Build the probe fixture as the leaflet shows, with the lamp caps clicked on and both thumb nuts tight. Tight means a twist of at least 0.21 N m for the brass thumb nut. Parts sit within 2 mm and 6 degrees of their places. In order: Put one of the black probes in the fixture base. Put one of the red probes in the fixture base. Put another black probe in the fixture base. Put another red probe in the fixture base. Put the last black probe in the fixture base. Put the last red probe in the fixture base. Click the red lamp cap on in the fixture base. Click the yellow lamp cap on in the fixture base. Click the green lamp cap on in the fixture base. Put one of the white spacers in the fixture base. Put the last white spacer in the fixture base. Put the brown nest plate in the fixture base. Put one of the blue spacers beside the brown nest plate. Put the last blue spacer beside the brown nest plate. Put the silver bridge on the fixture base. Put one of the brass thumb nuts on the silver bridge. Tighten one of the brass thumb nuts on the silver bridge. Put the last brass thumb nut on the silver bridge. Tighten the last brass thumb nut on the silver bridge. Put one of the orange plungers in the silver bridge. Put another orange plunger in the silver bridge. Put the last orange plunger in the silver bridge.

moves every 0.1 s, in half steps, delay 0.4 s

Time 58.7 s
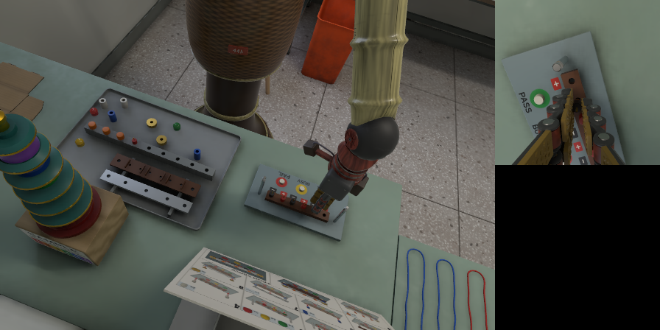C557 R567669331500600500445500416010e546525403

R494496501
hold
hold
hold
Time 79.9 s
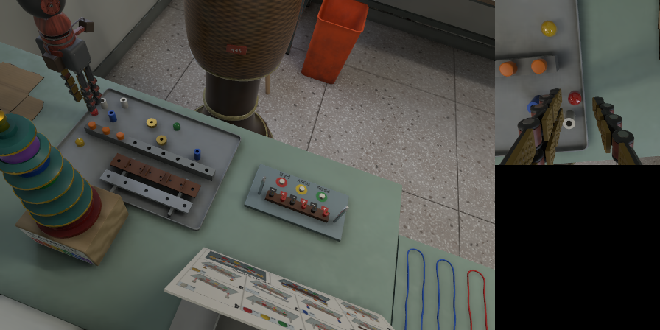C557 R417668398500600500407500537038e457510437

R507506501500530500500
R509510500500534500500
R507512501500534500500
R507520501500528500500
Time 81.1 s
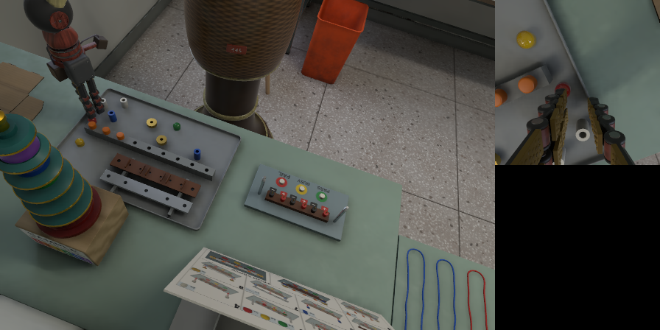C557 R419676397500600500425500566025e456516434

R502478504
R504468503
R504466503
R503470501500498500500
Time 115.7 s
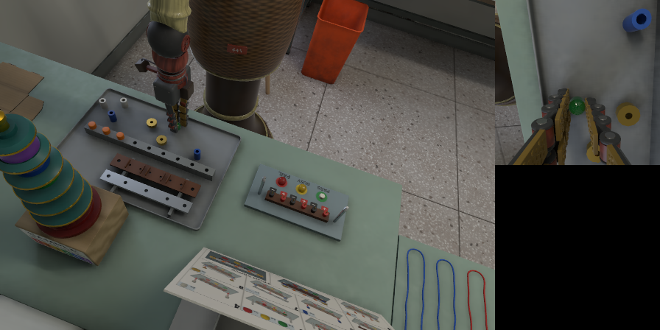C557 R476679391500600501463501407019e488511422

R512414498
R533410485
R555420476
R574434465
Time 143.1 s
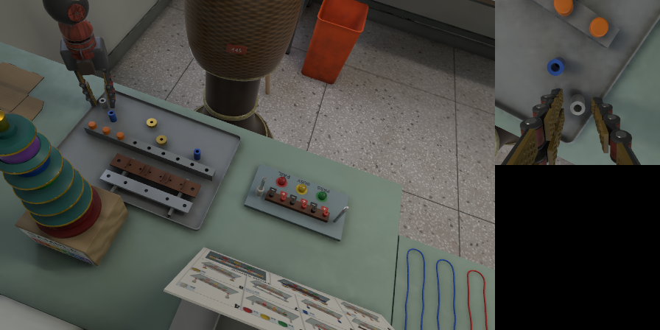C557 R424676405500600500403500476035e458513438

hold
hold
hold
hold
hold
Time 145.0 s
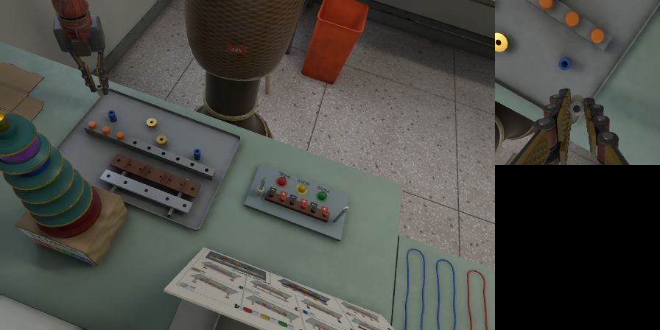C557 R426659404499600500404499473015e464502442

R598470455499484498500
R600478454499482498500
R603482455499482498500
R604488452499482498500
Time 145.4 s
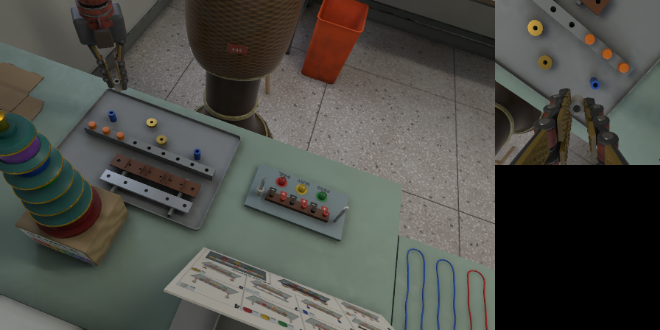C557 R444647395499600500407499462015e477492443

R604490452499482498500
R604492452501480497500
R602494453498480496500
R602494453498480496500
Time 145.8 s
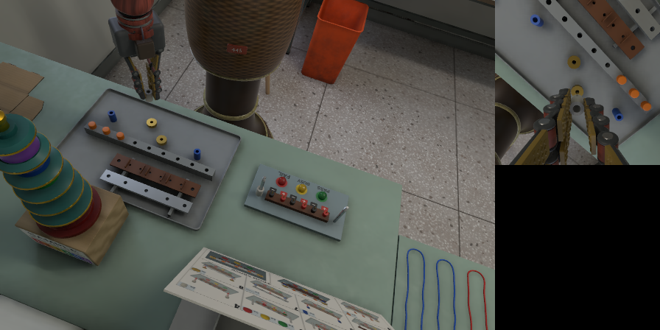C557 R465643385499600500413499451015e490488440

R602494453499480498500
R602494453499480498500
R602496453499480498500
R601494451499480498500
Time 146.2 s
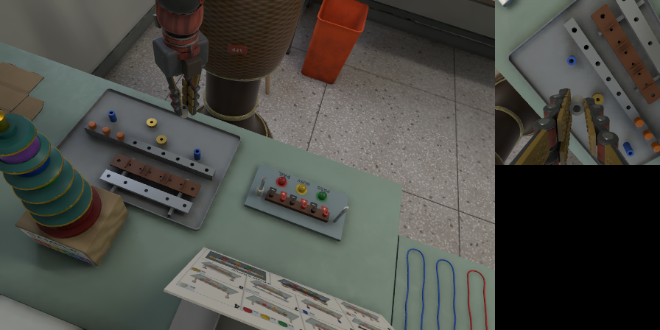C557 R487642374499600500421500439015e501488435

R602494453499480498500
R602494453498482496500
R602494453498482496500
R599494452501480497500
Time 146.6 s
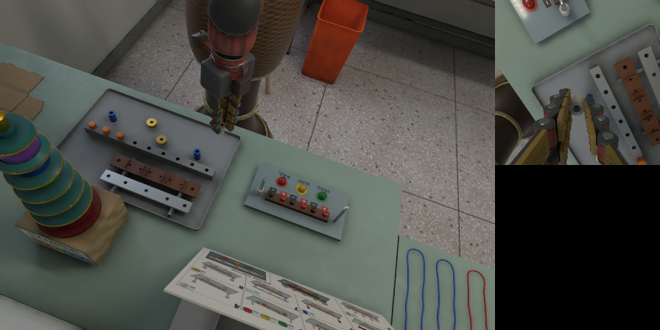C557 R509641363499600501431499428015e512490430

R599494452499480498500
R599494452499482498500
R600494454499484498500
R599494452499484498500
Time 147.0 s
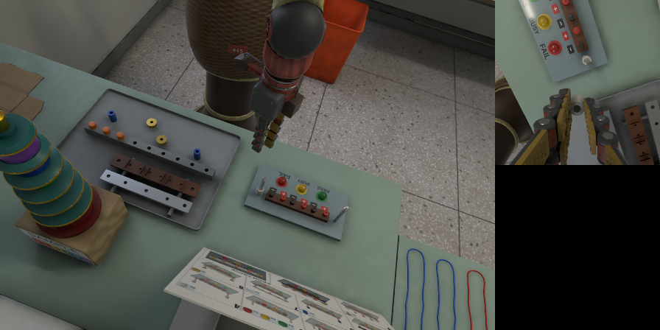C557 R531640352499600500441500419015e523494424

R597498453498484496500
R597504453498484496500
R595512457499484498500
R584526462499486498500
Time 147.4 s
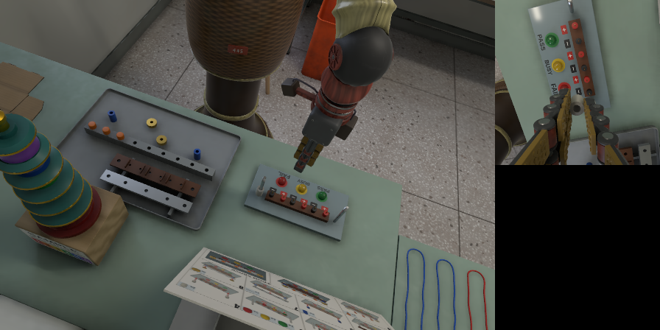C557 R553639341499600501453500412015e534500418

R566538470499490498500
R536542483496494497500
R512536496496496497500
R497518504
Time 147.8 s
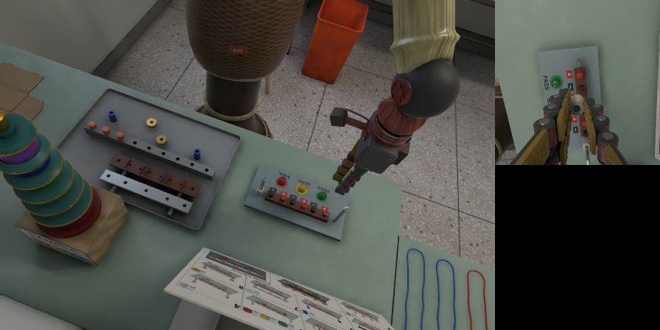C557 R574642330499600501464501407015e545509412

hold
hold
hold
hold
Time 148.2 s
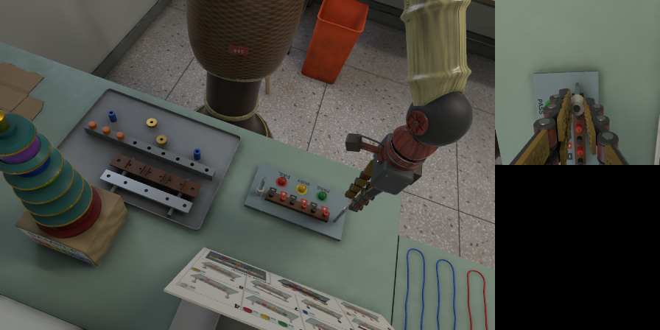C557 R581650326500600500468500405015e551519407

hold
hold
R494496506
hold
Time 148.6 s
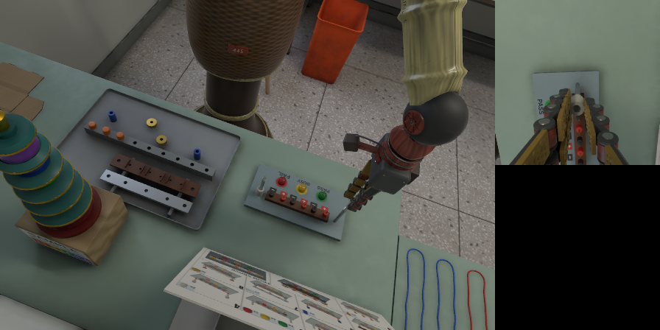C557 R581651326500600500468500405015e551519407

R496496502
hold
hold
R499500503
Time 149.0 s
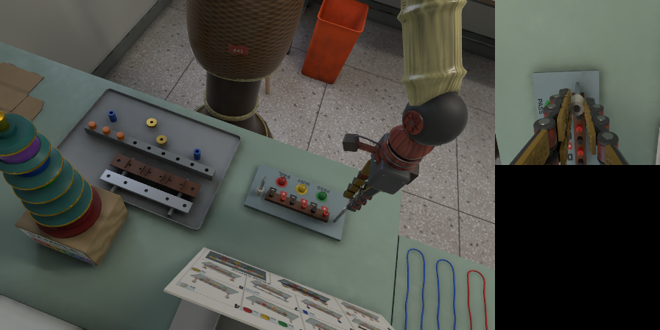C557 R581651327500600500468500405015e551519407

R499504503
R497506504
R496506502500500500500
R498508501
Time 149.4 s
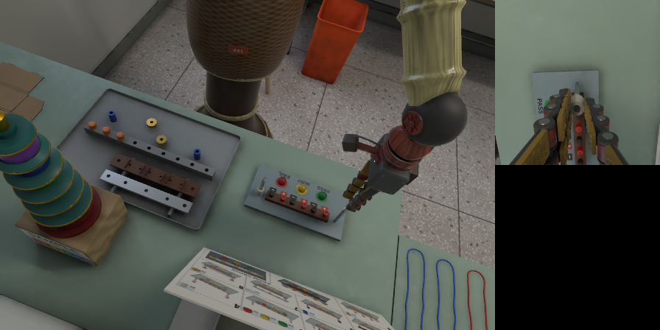C557 R581651326500600500468500405015e551519407

R498508501
R499506503
R497506504
R497508504
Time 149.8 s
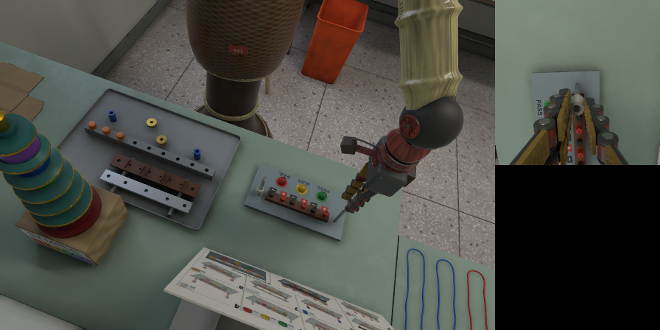C557 R581653326500600500468500405015e551520406

R496508502
R498506501
hold
hold
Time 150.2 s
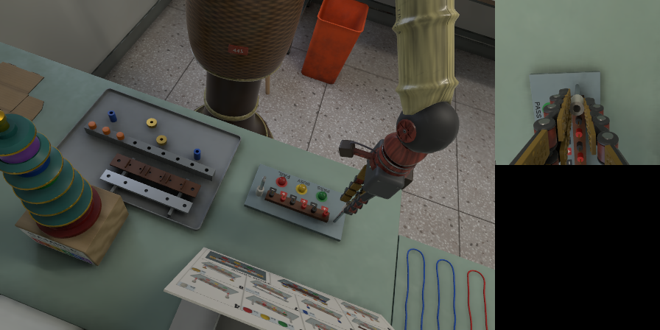C557 R581656326500600500468500405015e551522405

hold
hold
hold
R497494504
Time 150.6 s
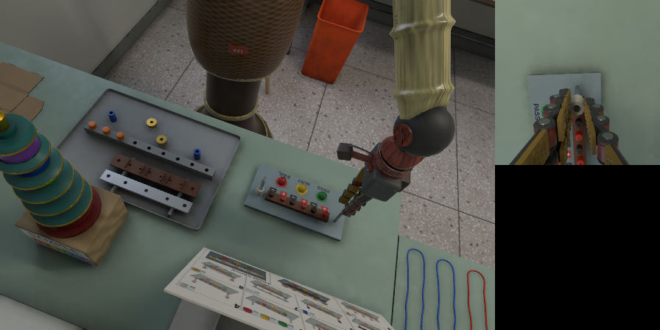C557 R581657326500600500468500405015e551523405

hold
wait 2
R499506503
R499516503
R498528501
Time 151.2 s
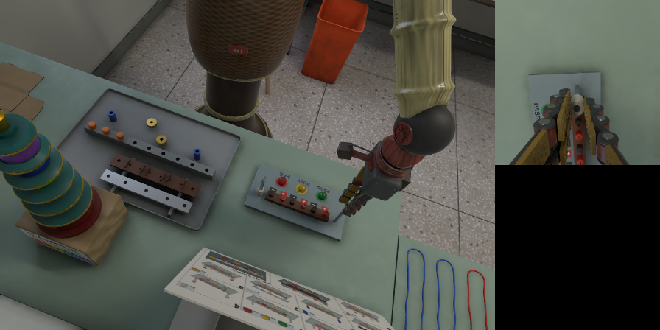C557 R581657326500600500468500405015e551523405

R498532501
R497540504
R497540504
R497536504
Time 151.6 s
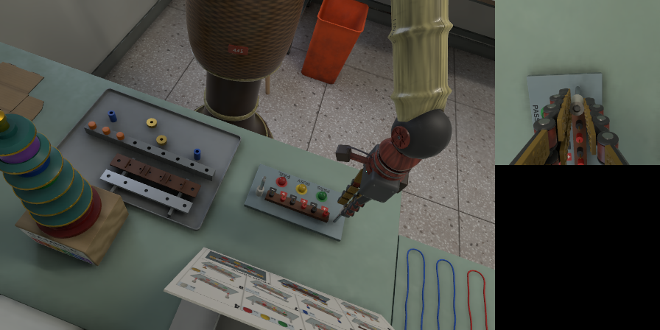C557 R581660326500600500468500405015e552525404

R499528503
R497518504
R497510504
R496502502
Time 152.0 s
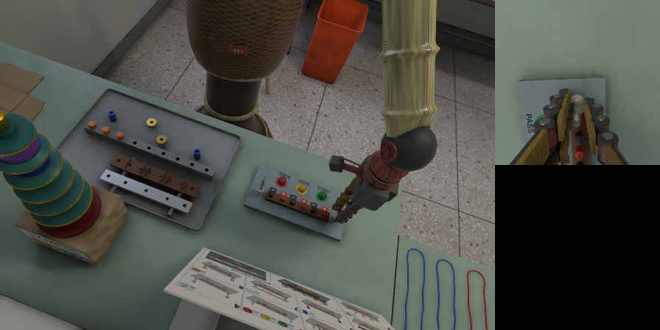C557 R581669326500600500468500405015e553531402

hold
hold
hold
hold
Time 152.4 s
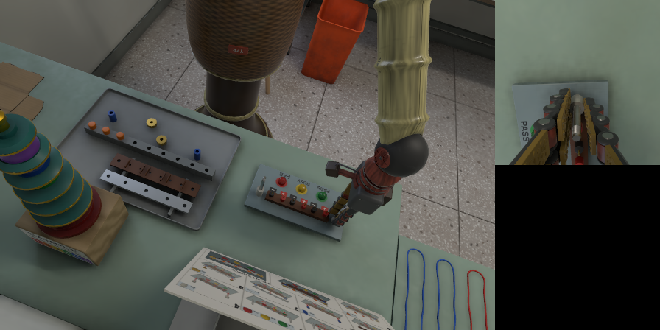C557 R581674326500600500468500405015e553534401

R499496503500500500526
hold
hold
hold
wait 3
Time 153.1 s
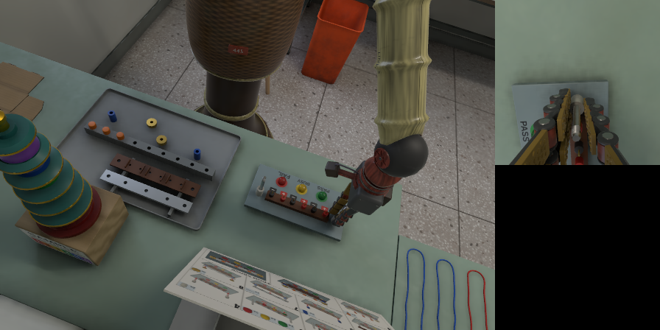C557 R581674326500600500468500405017e553535401

hold
hold
hold
hold
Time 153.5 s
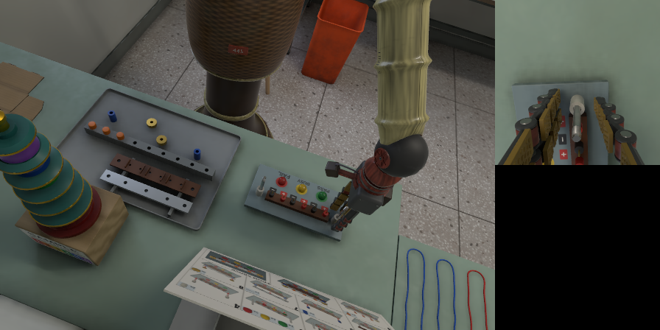C557 R581674326500600500468500405042e553534401

hold
R497482504
R497462504
R498438501
R498416501
R490406503
R474412507
R449430511
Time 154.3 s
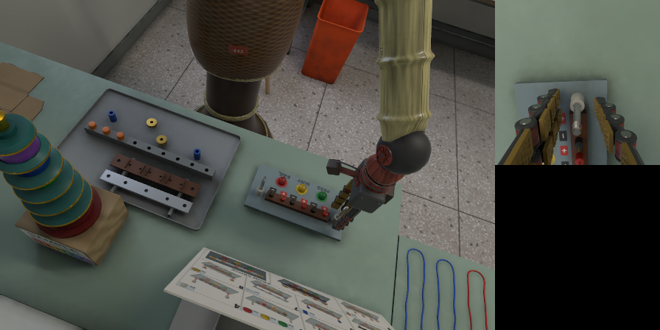C557 R581670326500600500468500405042e553532402

R423446516
R403466522
R394478522
R392488523
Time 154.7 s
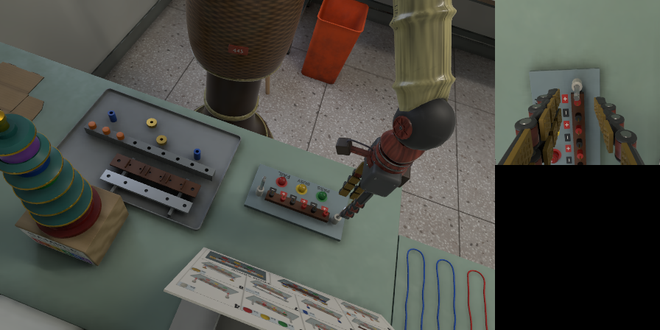C557 R578653327500600500468500405042e550519407

R390496524
R391502526
R390502524
R390504524
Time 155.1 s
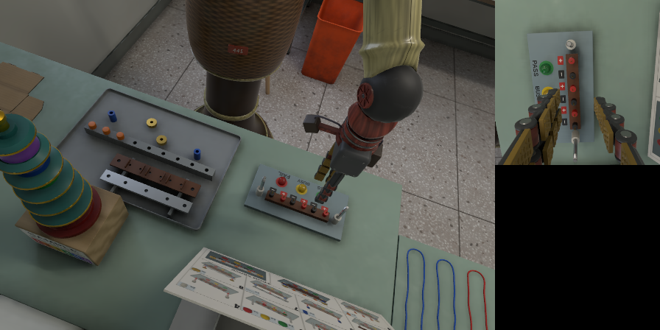C557 R559645331501600500468500405042e539509411

R390504524501502502500
R392504523
R393506525
R392506523
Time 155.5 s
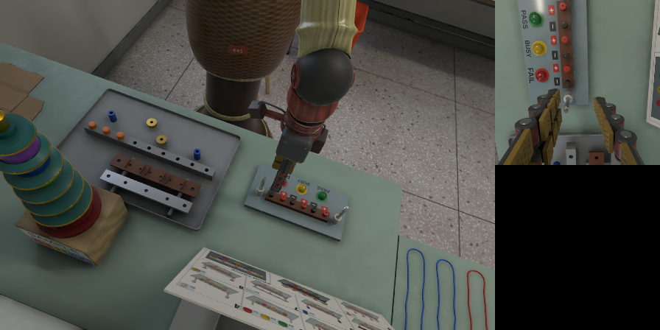C557 R536645336501600500468500405042e527504413

R390506524
R391512526
R393516525
R397524523
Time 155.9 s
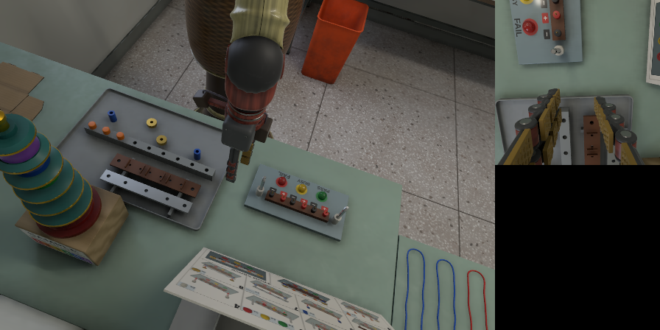C557 R512647341500600500467501406042e515502415

R399534522
R413548519
R433560515
R460558510
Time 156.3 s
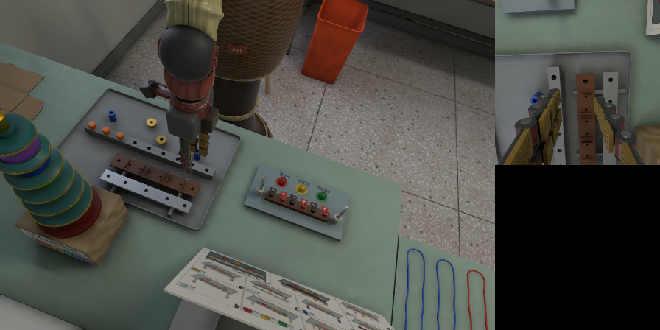C557 R489650347501600500467501406042e502503416

R485548506
R499530503
hold
R504498503
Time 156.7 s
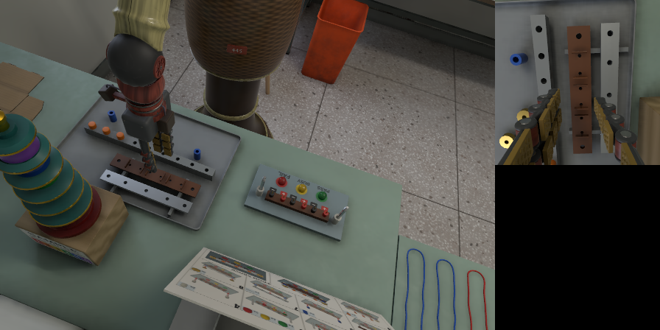C557 R470661351501600501467501406042e491511414

hold
hold
hold
hold
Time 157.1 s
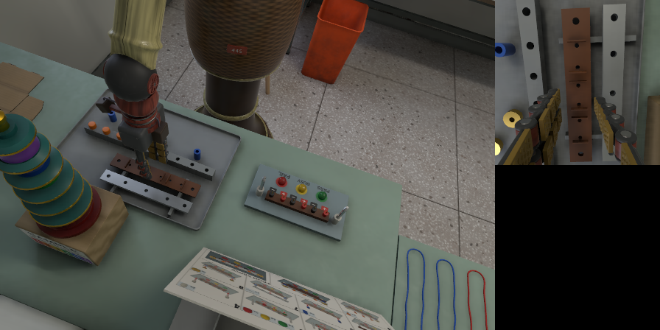C557 R467668351500600501467501406042e489516412

R503498501
hold
R503498501
hold
hold
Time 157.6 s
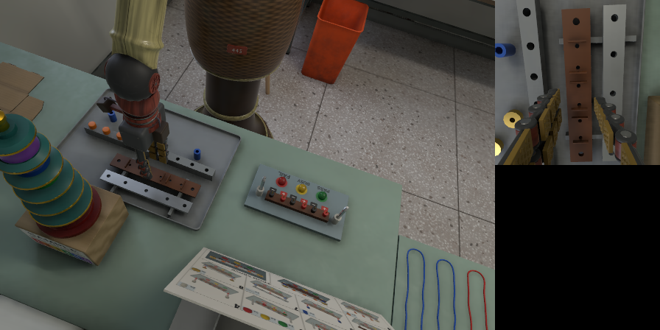C557 R467668351500600501467500406042e489516412

R501506502
R503518501500502500500
R503528501
R503530501
R501526502
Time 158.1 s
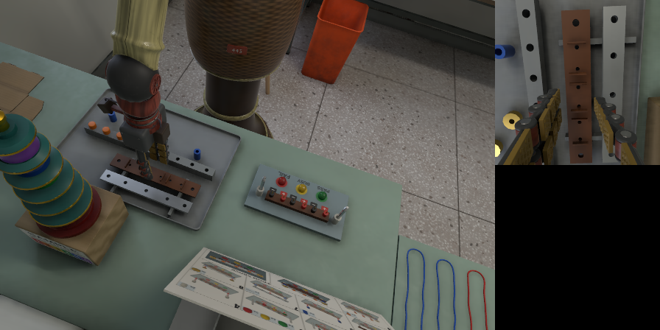C557 R468669351500600500467500406042e489516412

R501516502
hold
R501498502
hold
